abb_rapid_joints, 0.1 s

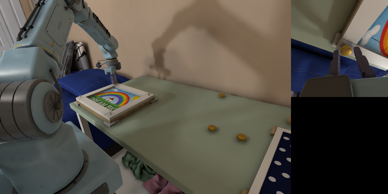R joints -49 51 -15 82 0 58 66, 520 392 56, 0 0 -100, -79 -62 -1, 31. Torso joints 472. Base. Camera 46 -381 341, 60 67 -42, 71 -70 -10
MoveAbsJ [-49.4,50.9,-15.5,81.6,0.4,57.6,65.5], vmax, fine, tool0;
g_MoveTo 31.0;
Set_torso [472.1];
Set_base [0.0,0.0,0.0];

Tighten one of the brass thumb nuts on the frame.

MoveAbsJ [-45.7,50.0,-8.1,82.2,-6.5,56.2,44.6], vmax, fine, tool0;
